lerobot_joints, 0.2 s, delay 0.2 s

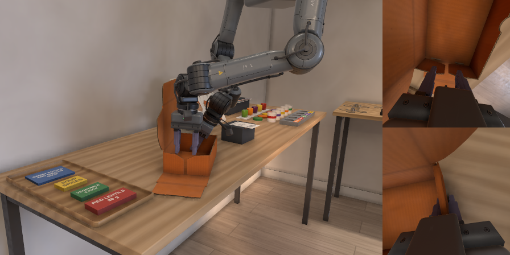R joints 11 13 -87 72 39 -69 75, 292 -62 22, 40 -24 -88, -44 -90 4, 15. L joints 5 15 -24 82 -55 -71 -37, 381 154 87, 3 -1 -100, -91 42 -3, 46. Torso joints 729. Base. Camera 611 1085 402, -25 -94 -24, -97 25 2
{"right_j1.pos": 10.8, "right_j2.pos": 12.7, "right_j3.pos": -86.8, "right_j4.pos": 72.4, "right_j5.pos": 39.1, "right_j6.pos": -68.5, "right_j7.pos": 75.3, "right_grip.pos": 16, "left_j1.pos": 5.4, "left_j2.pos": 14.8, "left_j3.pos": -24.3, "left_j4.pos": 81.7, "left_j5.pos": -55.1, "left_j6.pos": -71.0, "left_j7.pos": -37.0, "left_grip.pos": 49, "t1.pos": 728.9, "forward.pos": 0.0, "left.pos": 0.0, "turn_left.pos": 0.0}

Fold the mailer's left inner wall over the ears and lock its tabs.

{"right_j1.pos": 11.7, "right_j2.pos": 11.4, "right_j3.pos": -89.4, "right_j4.pos": 69.0, "right_j5.pos": 41.1, "right_j6.pos": -68.5, "right_j7.pos": 75.8, "right_grip.pos": 10, "left_j1.pos": 3.3, "left_j2.pos": 9.0, "left_j3.pos": -10.7, "left_j4.pos": 83.9, "left_j5.pos": -64.1, "left_j6.pos": -78.3, "left_j7.pos": -29.4, "left_grip.pos": 58, "t1.pos": 729.2, "forward.pos": -0.1, "left.pos": 0.0, "turn_left.pos": 0.0}
